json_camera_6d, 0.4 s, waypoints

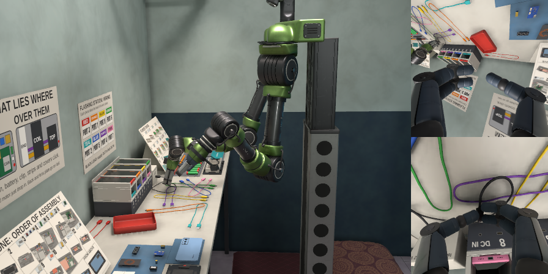R -194 238 2105, -25 95 20, -4 19 -98, 3, tips 0 -9 127, 12 11 131, -12 10 131. L -81 119 1460, -49 56 67, -49 46 -74, 20, tips 0 19 129, 12 -17 130, -12 -17 130. Base. Camera 735, -3 -97 -23
{"right": {"position": [-0.194, 0.238, 2.105], "rotation": [0.966, 0.257, 0.011, -0.040, 0.195, -0.980], "gripper": 0.003, "thumb": [0.000, -0.009, 0.127], "index": [0.012, 0.011, 0.131], "middle": [-0.012, 0.010, 0.131]}, "left": {"position": [-0.081, 0.119, 1.460], "rotation": [0.719, 0.693, -0.047, -0.488, 0.456, -0.744], "gripper": 0.020, "thumb": [0.000, 0.019, 0.129], "index": [0.012, -0.017, 0.130], "middle": [-0.012, -0.017, 0.130]}, "base": [0.000, 0.000, 0.000]}

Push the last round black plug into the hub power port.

{"right": {"position": [-0.241, 0.238, 2.110], "rotation": [0.967, 0.252, 0.027, -0.023, 0.195, -0.980], "gripper": 0.000, "thumb": [0.000, 0.003, 0.118], "index": [0.012, -0.002, 0.123], "middle": [-0.012, -0.002, 0.123]}, "left": {"position": [-0.081, 0.119, 1.460], "rotation": [0.720, 0.693, -0.047, -0.488, 0.456, -0.744], "gripper": 0.020, "thumb": [0.000, 0.019, 0.129], "index": [0.012, -0.017, 0.130], "middle": [-0.012, -0.017, 0.130]}, "base": [0.000, 0.000, 0.000]}
